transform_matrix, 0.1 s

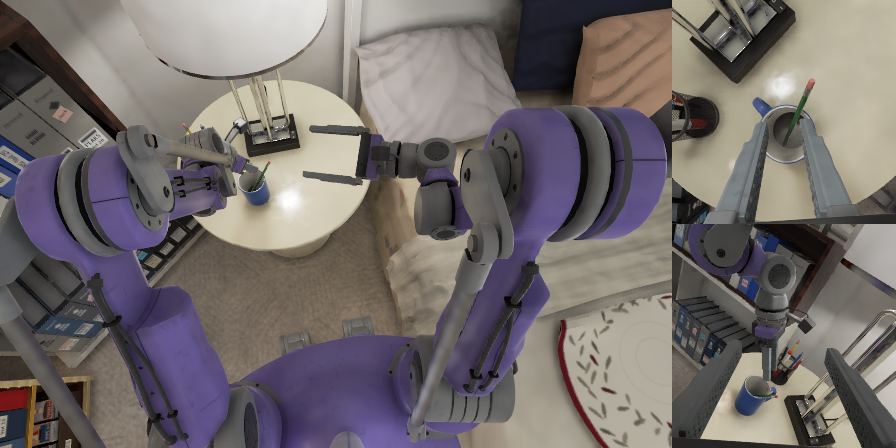R 399 -51 381, 44 87 -21, 86 -34 37, 80. L 530 111 173, 35 -21 -91, -66 -75 -8, 30. Camera 13 -12 975, 35 -8 -93, -22 -98 0
right matrix: -0.252 0.863 0.439 0.399 0.343 -0.345 0.874 -0.051 0.905 0.370 -0.209 0.381; gripper: 0.080
left matrix: 0.671 -0.656 0.347 0.530 -0.627 -0.751 -0.207 0.111 0.396 -0.079 -0.915 0.173; gripper: 0.030

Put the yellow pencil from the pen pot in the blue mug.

left matrix: 0.711 -0.617 0.337 0.546 -0.583 -0.785 -0.209 0.140 0.393 -0.048 -0.918 0.197
